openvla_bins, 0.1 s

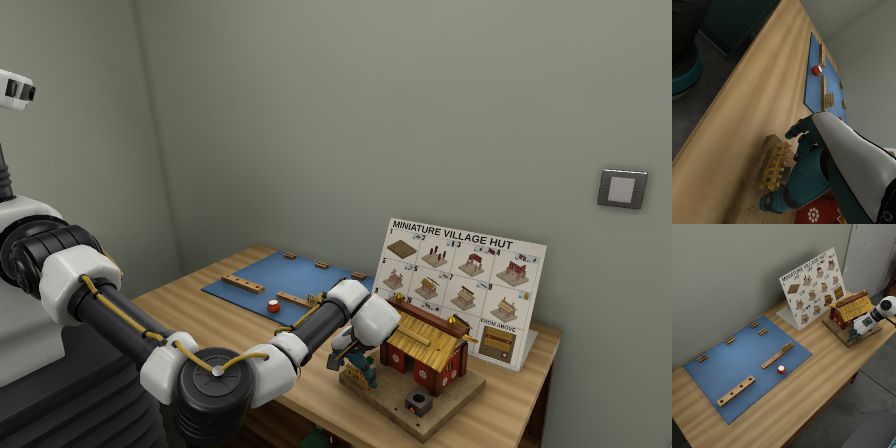R 44 323 922, 25 84 48, -65 -22 72, 58, tips 15 -3 124, 15 97 125, 6 43 73, -10 41 63, -22 40 57. Base. Camera 665, -5 -94 -33

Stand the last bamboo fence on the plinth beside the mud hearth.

128 128 128 128 128 128 153 128 128 128 128 128 128 128 128 128 128 128 129 128 128 128 128 128 128
